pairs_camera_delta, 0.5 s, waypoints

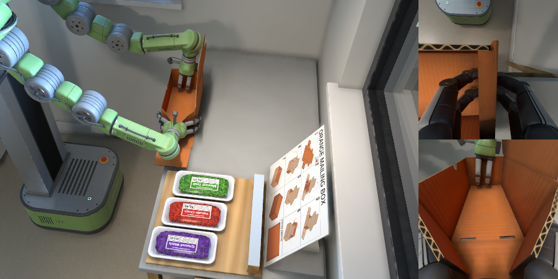R -122 -84 1793, 12 -44 89, 99 11 -8, 126, tips 18 -87 138, 18 83 141, -18 79 142, -18 -81 142. L -113 -251 1960, -17 62 77, 13 -76 64, 3, tips 18 4 144, 18 -15 144, -18 -14 143, -18 5 145. Base. Camera 2104, 1 -66 -75

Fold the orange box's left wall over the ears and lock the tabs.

R: position x=-4 y=+29 z=-34 rotation rx=+1.2 ry=+0.1 rz=+0.0 thumb thumb_x=+1 thumb_y=+1 thumb_z=+1 index index_x=+0 index_y=-2 index_z=+1 middle middle_x=+0 middle_y=+0 middle_z=+0 ring ring_x=+0 ring_y=+6 ring_z=+3 | L: position x=-6 y=+7 z=+11 rotation rx=+1.0 ry=-1.8 rz=+2.1 grip=-3 thumb thumb_x=+0 thumb_y=-21 thumb_z=-13 index index_x=+0 index_y=+31 index_z=-17 middle middle_x=+0 middle_y=+28 middle_z=-15 ring ring_x=+0 ring_y=-31 ring_z=-22 | base forward=+0 left=+0 turn_left=+0.0
